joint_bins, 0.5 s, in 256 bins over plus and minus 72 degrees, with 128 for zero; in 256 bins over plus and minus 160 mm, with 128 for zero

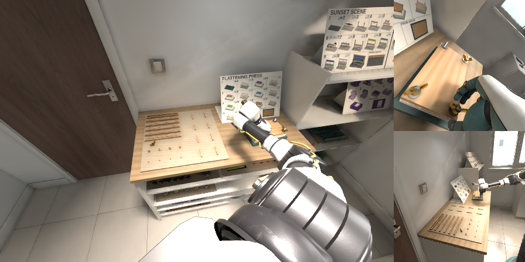R joints -1 54 75 21 -94 111, 274 -692 74, 0 0 -100, -53 -85 0, 35, tips 15 21 125, 24 71 126, 6 72 125, -10 41 65, -21 39 60. Torso joints 424. Base. Head -40 46. Camera 54 -58 707, 53 -44 -72, -64 -77 0

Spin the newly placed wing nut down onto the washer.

138 127 112 124 135 118 94 128 128 128 128 128 128 128 128 128 128 128 128 128 128 128 128 128 128 128 128 128
